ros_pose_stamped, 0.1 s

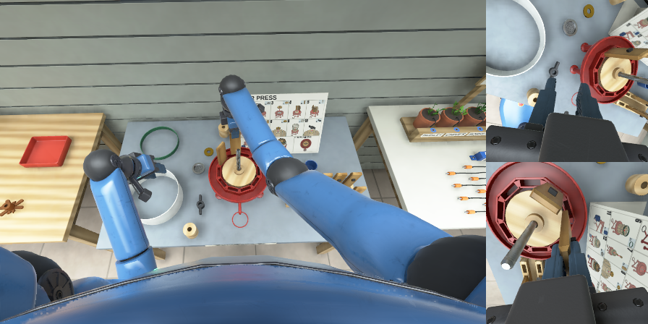R 617 12 304, 0 0 -100, 98 17 0, 11. L 442 262 349, 37 -22 -90, 28 -90 33, 30. Base. Camera 96 -2 1029, 48 -2 -88, -3 -100 0
right_pose: {position: {x: 0.6165, y: 0.0119, z: 0.3042}, orientation: {x: 0.642, y: 0.766, z: 0.000, w: 0.002}}
right_gripper: {position: 0.0110}
left_pose: {position: {x: 0.4425, y: 0.2621, z: 0.3485}, orientation: {x: 0.960, y: 0.171, z: 0.169, w: 0.142}}
left_gripper: {position: 0.0295}
base: {forward: 0.0000, left: 0.0000, turn_left: 0.000}

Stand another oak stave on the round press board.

right_pose: {position: {x: 0.6197, y: 0.0237, z: 0.2952}, orientation: {x: 0.600, y: 0.800, z: 0.000, w: 0.001}}
right_gripper: {position: 0.0000}
left_pose: {position: {x: 0.4422, y: 0.2621, z: 0.3486}, orientation: {x: 0.960, y: 0.171, z: 0.169, w: 0.143}}
